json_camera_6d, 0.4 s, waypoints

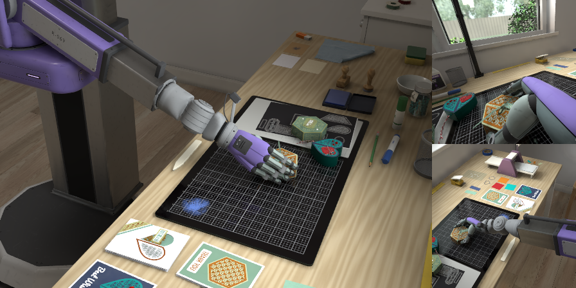R 159 40 1291, 72 38 58, 45 38 -81, 79, tips 15 -1 122, 21 93 122, 4 93 123, -12 92 120, -28 93 103. Camera 777, 2 -83 -55
{"arm": {"position": [0.159, 0.040, 1.291], "rotation": [0.524, -0.845, -0.104, 0.453, 0.380, -0.807], "gripper": 0.079, "thumb": [0.015, -0.001, 0.122], "index": [0.021, 0.093, 0.122], "middle": [0.004, 0.093, 0.123], "ring": [-0.012, 0.092, 0.120], "little": [-0.028, 0.093, 0.103]}}

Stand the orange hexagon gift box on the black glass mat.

{"arm": {"position": [0.160, 0.034, 1.286], "rotation": [0.521, -0.847, -0.111, 0.446, 0.381, -0.810], "gripper": 0.062, "thumb": [0.015, 0.015, 0.122], "index": [0.020, 0.079, 0.123], "middle": [0.004, 0.090, 0.123], "ring": [-0.012, 0.086, 0.120], "little": [-0.027, 0.086, 0.106]}}
